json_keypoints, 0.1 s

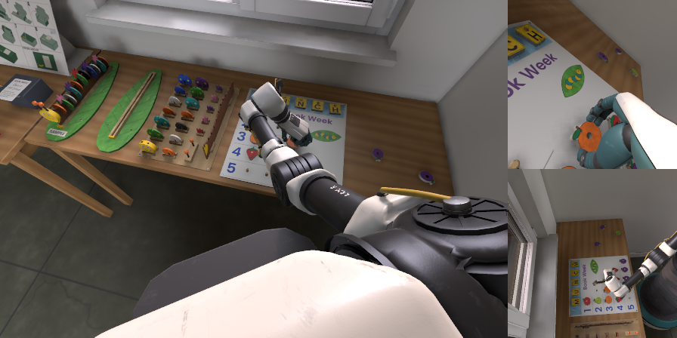R 481 -349 800, 0 0 -100, -57 -82 0, 44, tips 15 17 125, 24 75 125, 6 77 125, -10 42 56, -22 42 51. Base. Camera 57 -27 1497, 46 -18 -87, -36 -93 0
{"arm": {"points": [481.7, -348.3, 919.9, 499.3, -322.2, 799.8, 463.1, -374.8, 800.0], "thumb": [14.6, 16.9, 124.5], "index": [23.8, 74.7, 125.3], "middle": [6.3, 76.6, 124.9], "ring": [-10.4, 42.2, 55.8], "little": [-22.0, 42.0, 51.1]}, "base": [0.0, 0.0, 0.000]}

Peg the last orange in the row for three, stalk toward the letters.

{"arm": {"points": [481.8, -348.1, 910.3, 495.1, -328.5, 790.1, 467.5, -368.7, 790.4], "thumb": [15.9, 32.4, 121.6], "index": [22.9, 67.5, 124.1], "middle": [6.3, 68.0, 122.9], "ring": [-10.6, 42.4, 55.7], "little": [-21.6, 41.9, 50.9]}, "base": [0.0, -0.1, 0.000]}
